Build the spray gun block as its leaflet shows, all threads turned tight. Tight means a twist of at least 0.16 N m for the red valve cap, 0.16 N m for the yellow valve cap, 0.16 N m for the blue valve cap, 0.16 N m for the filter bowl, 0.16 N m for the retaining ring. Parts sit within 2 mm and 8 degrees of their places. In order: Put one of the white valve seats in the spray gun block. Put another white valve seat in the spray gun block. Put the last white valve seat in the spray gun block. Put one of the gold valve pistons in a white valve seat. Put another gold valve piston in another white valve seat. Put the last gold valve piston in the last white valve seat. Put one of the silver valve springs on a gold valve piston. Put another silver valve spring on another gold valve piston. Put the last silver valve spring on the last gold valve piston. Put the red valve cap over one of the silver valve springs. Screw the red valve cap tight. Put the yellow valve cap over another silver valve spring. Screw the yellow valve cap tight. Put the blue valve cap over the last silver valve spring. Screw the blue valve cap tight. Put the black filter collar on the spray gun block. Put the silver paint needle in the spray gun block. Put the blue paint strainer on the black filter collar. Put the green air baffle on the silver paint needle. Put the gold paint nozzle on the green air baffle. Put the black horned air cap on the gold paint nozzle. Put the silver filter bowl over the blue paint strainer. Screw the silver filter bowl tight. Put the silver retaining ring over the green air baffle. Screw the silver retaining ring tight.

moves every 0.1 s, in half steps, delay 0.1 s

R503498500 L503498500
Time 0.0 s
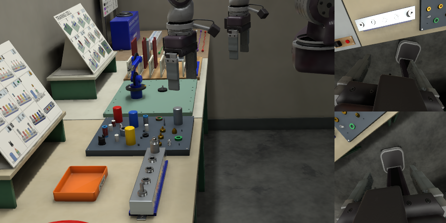C521 R552599632499600500546500589094e594485635 L504594545499600500546500589094e549484550

B504498500
B513495498
R501500504 L501498504 B525489497
B537484495
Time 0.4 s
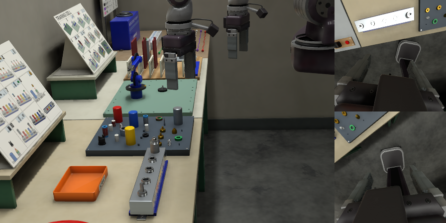C521 R551598634499600501546500589094e592486637 L502594547499600501546500589094e547485552

B547480494
B553477493
B557475493
B557476493
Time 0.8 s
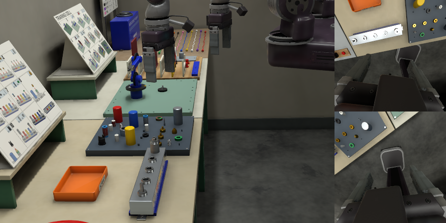C521 R537599654500600500548500588094e580486654 L486594568499600500548500588094e534484569

B554478493
B547480494
B538483495
B527488496
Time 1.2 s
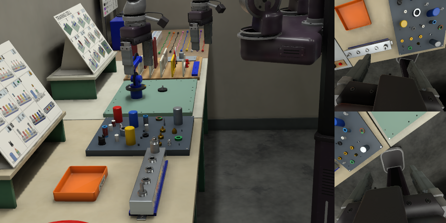C521 R522599674500600500549500587094e566485674 L470595589500600500549500587094e518484590

B515494498
hold
hold
hold
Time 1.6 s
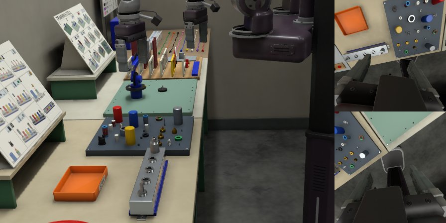C521 R520599679499600500550500587094e562485680 L467594595499600500550500587094e513484597

hold
hold
hold
hold
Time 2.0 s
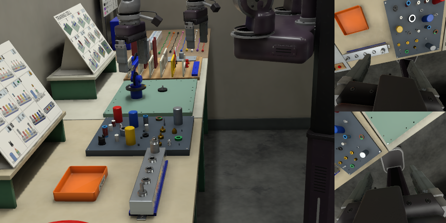C521 R519599679500600500550500587094e561486680 L467594594500600500550500587094e513485597

hold
hold
R503502500 L503502500
R503514503e499516501 L503514503e499516501
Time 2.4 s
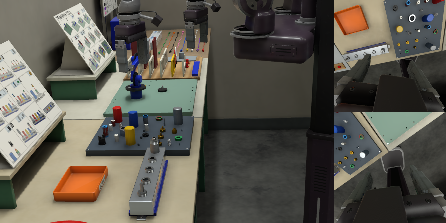C521 R520599679499600501550500587094e561486680 L467595594499600500550500587094e513485597

R503530503e500532500 L501528504e500532500
R503542503e500542500 L503540503e500542500
R503550500e494548500 L503550500e494548500
R504550499e494548500 L504550499e494548500
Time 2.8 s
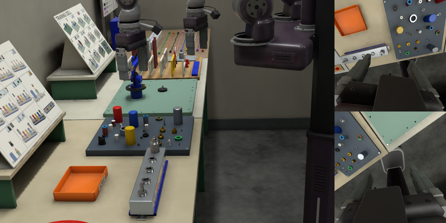C521 R519606679500600500550500587094e561491680 L467602594500600500550500587094e512490597

R503544500e497544500 L503542500e499544499
R503538500e500542500 L503536500e501540501
R504540502e500542500 L504538502e500542500
R504538502e500542500 L504538502e500542500
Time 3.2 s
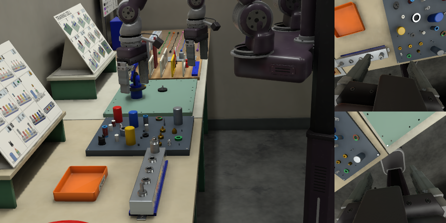C521 R520617679500600500550500587094e560503680 L467613594500600500550500587094e512502597

R503542500e500544500 L503542500e500544500
R501542501e500544500 L503542500e500544500
R503540500e500544500 L503540500e500544500
R503532500e506538500 L503530500e506538500
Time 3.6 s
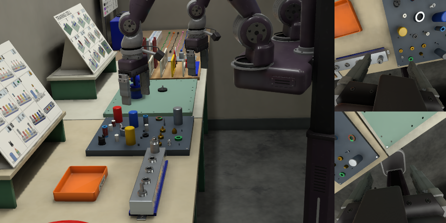C521 R520626679500600500550500587094e560510680 L467621594500600500550500587094e512509597

R503516500e508524500 L503516500e507524502
L504504502
hold
hold
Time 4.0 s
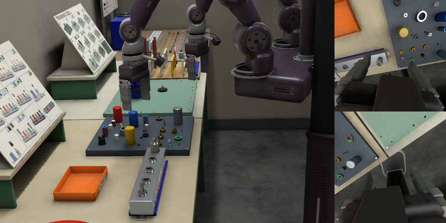C521 R520629679499600500550500587094e562515680 L467624594499600500550500587094e513515597

hold
hold
R509500510 L495508510500498500500
R516500521 L483522520500494500460
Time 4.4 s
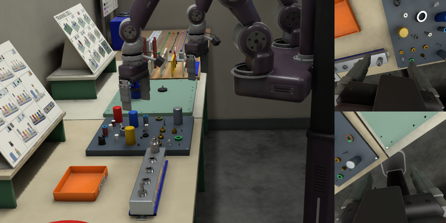C521 R520629679500600500550500587094e561515680 L467625594499600500549500587094e513515597

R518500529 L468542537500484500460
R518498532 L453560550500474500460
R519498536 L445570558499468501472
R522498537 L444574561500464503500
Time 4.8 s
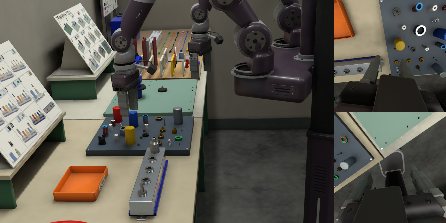C521 R523629685499600500550500587094e563515683 L459635603501600500537500593035e504522601

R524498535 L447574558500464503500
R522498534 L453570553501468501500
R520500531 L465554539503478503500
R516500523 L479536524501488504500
